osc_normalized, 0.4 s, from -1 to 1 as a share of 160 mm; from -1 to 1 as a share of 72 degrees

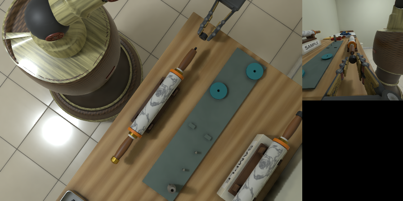R 421 304 69, -3 -98 -21, -100 3 0, 26. Base. Camera 467 -99 1352, -6 7 -100, 83 56 -1

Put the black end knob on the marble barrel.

[0.012, -0.162, -0.008, 0.000, 0.000, 0.000, 0.73, 0.000, 0.000, 0.000]
